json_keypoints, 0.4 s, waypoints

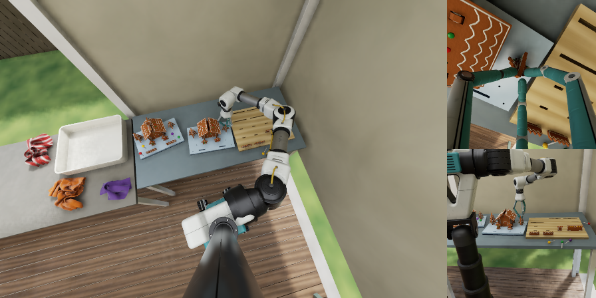R 588 -296 85, -2 1 -100, -24 -97 -1, 12, tips 0 -15 199, 10 6 198, -8 6 198. Base. Camera 28 -32 1186, 33 -14 -93, -40 -92 0
{"arm": {"points": [589.7, -297.7, 205.3, 591.5, -280.6, 85.5, 584.0, -311.7, 85.2], "thumb": [0.0, -15.0, 199.1], "index": [10.2, 6.0, 197.9], "middle": [-8.1, 6.4, 197.6]}, "base": [0.0, 0.0, 0.000]}

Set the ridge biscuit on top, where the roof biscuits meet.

{"arm": {"points": [579.2, -322.0, 239.5, 587.3, -291.5, 119.8, 567.9, -348.7, 119.2], "thumb": [0.0, -27.0, 199.1], "index": [23.2, 13.2, 199.2], "middle": [-23.1, 13.6, 199.0]}, "base": [0.2, -0.1, 0.000]}
